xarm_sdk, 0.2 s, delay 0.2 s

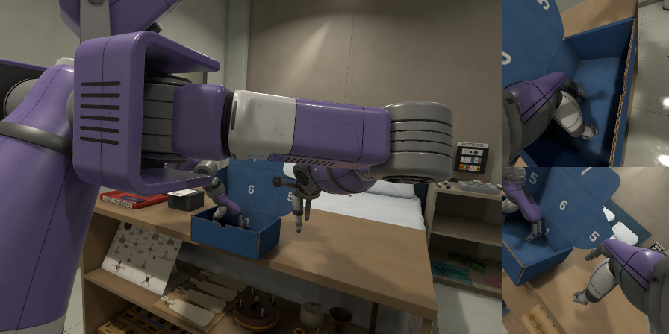R 540 -219 925, 19 6 -98, 90 40 20, 96, tips 14 10 125, 21 103 125, 4 150 105, -13 68 121. L 548 30 823, -11 12 -99, -69 70 16, 61, tips 15 -9 124, 20 -85 125, 4 -85 125, -12 -85 122. Base. Camera -211 -473 1192, 86 48 -15, 49 -87 6
right.set_servo_cartesian([540.3, -219.3, 925.4, 168.6, 0.9, 113.6])
right.set_gripper_position(850)
right.move_thumb(14.4, 10.4, 124.7)
right.move_index(21.3, 103.4, 125.0)
right.move_middle(4.4, 149.7, 105.1)
right.move_ring(-12.8, 67.6, 121.2)
left.set_servo_cartesian([547.6, 30.1, 823.0, 170.7, 0.1, -135.3])
left.set_gripper_position(539)
left.move_thumb(15.2, -9.2, 124.2)
left.move_index(20.4, -85.3, 124.8)
left.move_middle(3.9, -84.9, 125.1)
left.move_ring(-12.4, -85.3, 121.8)
base.move(0.0, 0.0, 0.0)

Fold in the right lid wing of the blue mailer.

right.set_servo_cartesian([582.7, -213.6, 928.3, 165.8, -0.2, 110.1])
right.move_thumb(14.6, 9.7, 124.7)
right.move_index(21.2, 105.9, 124.2)
right.move_middle(4.4, 152.7, 102.1)
left.set_servo_cartesian([542.9, 35.6, 809.3, 168.2, -0.1, -135.1])
left.set_gripper_position(570)
left.move_thumb(15.3, -9.5, 123.9)
left.move_index(21.6, -93.4, 124.4)
left.move_middle(4.1, -83.0, 127.0)
